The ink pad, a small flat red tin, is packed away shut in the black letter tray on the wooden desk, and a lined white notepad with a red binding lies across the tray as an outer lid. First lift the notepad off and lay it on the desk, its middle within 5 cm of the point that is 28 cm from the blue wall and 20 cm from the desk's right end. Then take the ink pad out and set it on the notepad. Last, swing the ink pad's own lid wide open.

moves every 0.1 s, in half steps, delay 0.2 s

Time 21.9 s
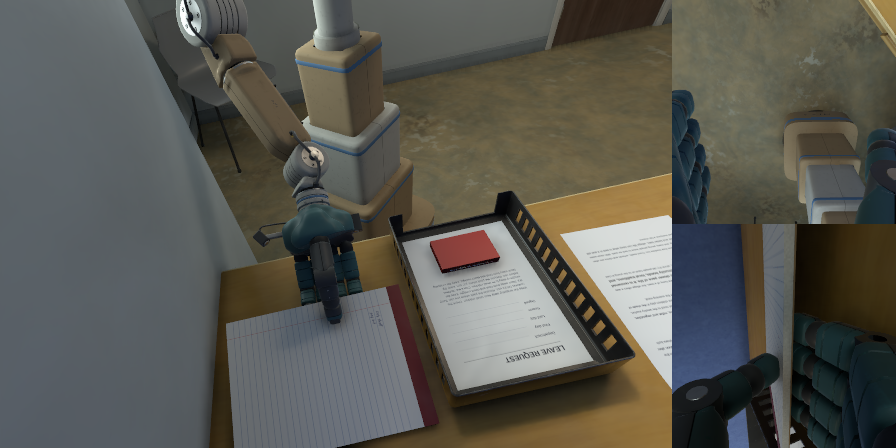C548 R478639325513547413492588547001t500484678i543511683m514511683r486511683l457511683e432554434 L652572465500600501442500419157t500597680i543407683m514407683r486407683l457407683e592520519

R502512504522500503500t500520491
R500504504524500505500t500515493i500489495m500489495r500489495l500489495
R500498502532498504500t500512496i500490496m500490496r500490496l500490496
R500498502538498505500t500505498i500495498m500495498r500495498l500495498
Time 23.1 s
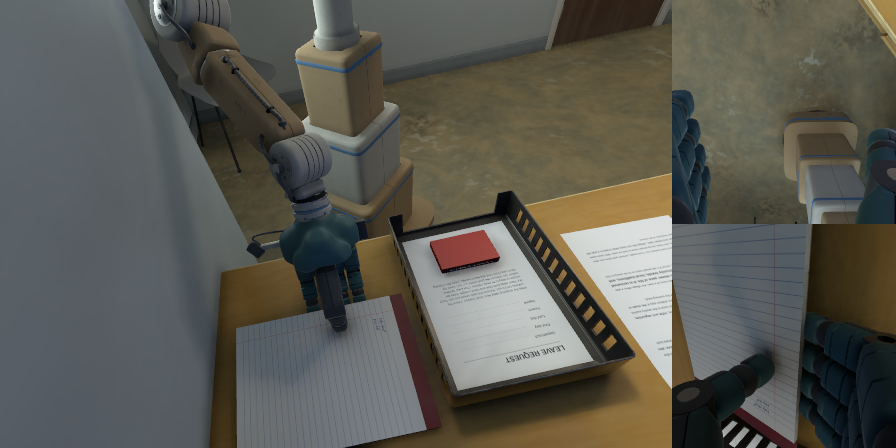C548 R478644327507590457486544589021t500476678i543523686m514523686r486523686l457523686e431545415 L653572465500600501442500419157t500597680i543407683m514407683r486407683l457407683e592520519

Rt500494502
Rt500499501
Rt500506499i500498500m500498500r500498500l500498500
Rt500503500i500500501m500500501r500500501l500500501
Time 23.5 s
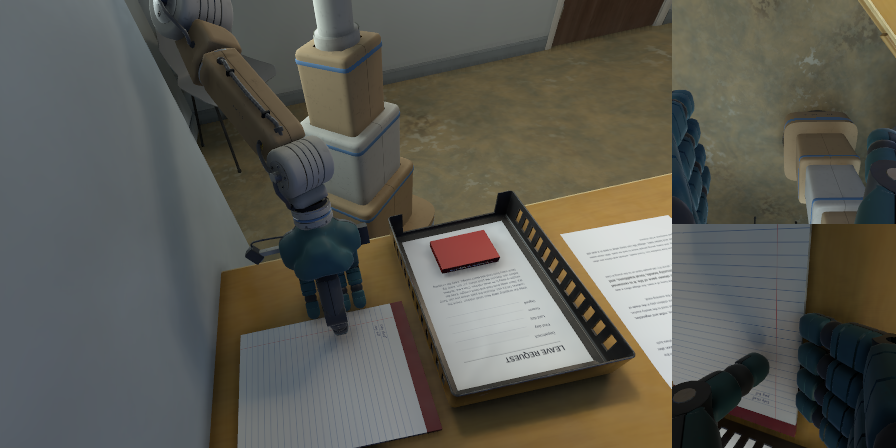C548 R478645327506594467484534593027t500471680i543524683m514524683r486524683l457524683e433544411 L653572464500600501442500419157t500597680i543407683m514407683r486407683l457407683e592520519

Rt500505498
R504490502502502500500t500504498
R519474506508504501500t500488502i500514502m500514502r500514502l500514502
R535456506514510502500t500464503i500534502m500534502r500534502l500534502
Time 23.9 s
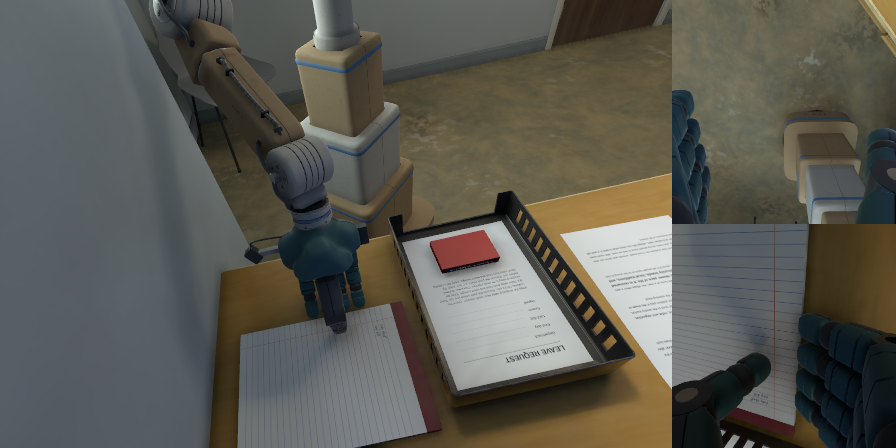C548 R478644328505595468485533593024t500474679i543524683m514524683r486524683l457524683e434544411 L653572465500600501442500419157t500597680i543407683m514407683r486407683l457407683e592520519

R548444502516520500500t500452501i500543500m500543500r500543500l500543500
R553438498514530500500t500459500i500534499m500534499r500534499l500534499
R555438497514534500500t500474498i500520498m500520498r500520498l500520498
R556442501514534500500
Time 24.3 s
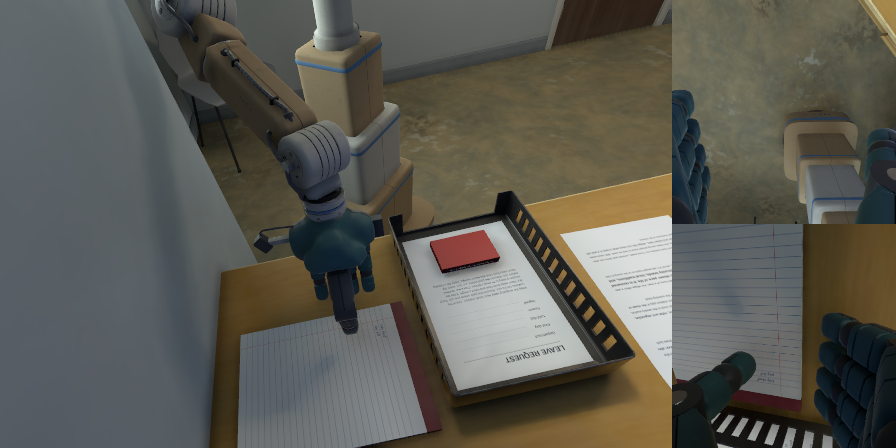C548 R486636328502597476495524597089t500444682i543559685m514559685r486559685l457559685e439541406 L653572465500600501442500419157t500597680i543407683m514407683r486407683l457407683e592520519

R555452509512534499500
R550468516510534497500
R546478522507536495500
R543486525502536496500
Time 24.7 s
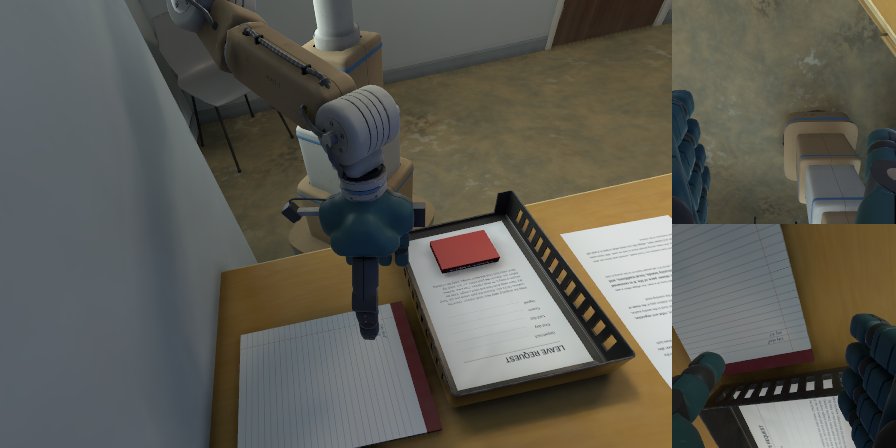C548 R498625329497599486521515597119t500426681i543572684m514572684r486572684l457572684e449539401 L653572464500600501442500419157t500597680i543407683m514407683r486407683l457407683e591520519

R545492528502534496500
R545496530503534494500
R545496532503536494500t500499500
R545496532503536494500
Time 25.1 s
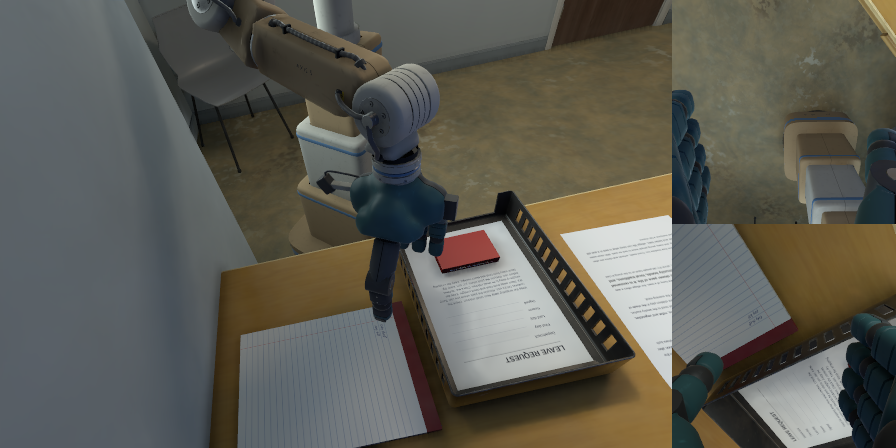C548 R507624333497599489543511589120t500426681i543572684m514572684r486572684l457572684e454540401 L653572465500600501442500419157t500597680i543407683m514407683r486407683l457407683e591520519

R545496532505534495500
R544498534505534495500
R547496532502536496500
R544498534502536496500
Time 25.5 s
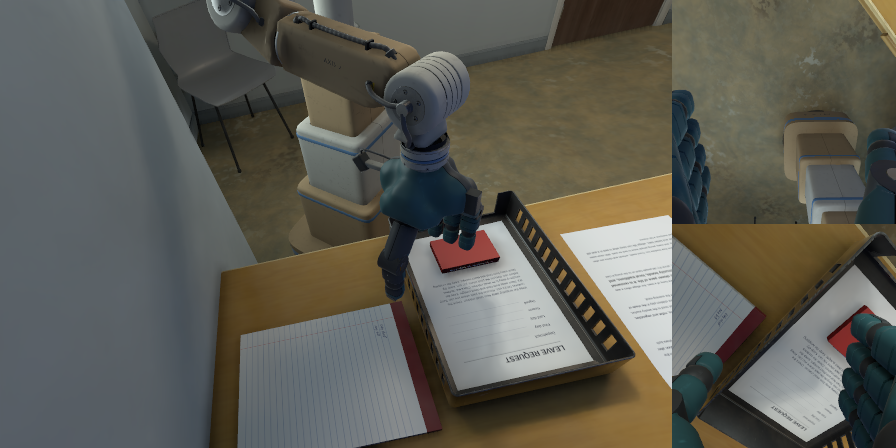C548 R518624340499600492569506572121t500425681i543572684m514572684r486572684l457572684e462541404 L653572465500600501442500419157t500597680i543407683m514407683r486407683l457407683e591520519

R545498532503534494500
R543502529503534494500
R541510525505536495500
R542518523504536497500
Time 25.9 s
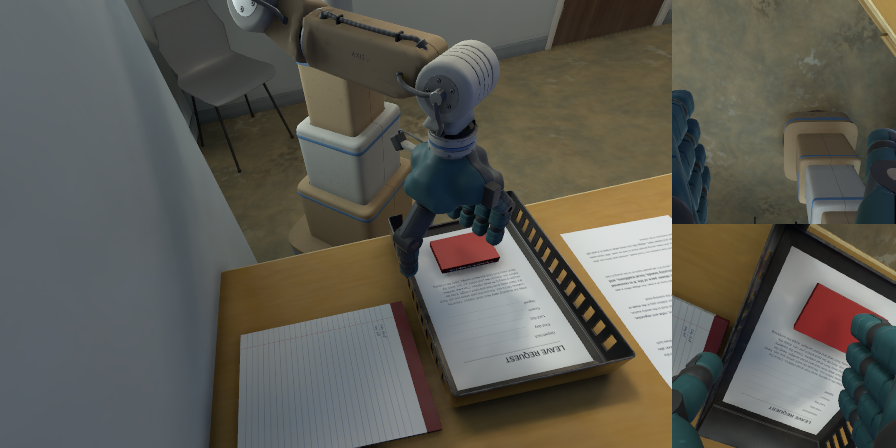C548 R527624345500600494584503554121t500425681i543572684m514572684r486572684l457572684e467542406 L653572465500600501442500419157t500597680i543407683m514407683r486407683l457407683e591520519

R542528519506532499500
R540534515506530499500
R531530510504524498500
R519520508504516498500
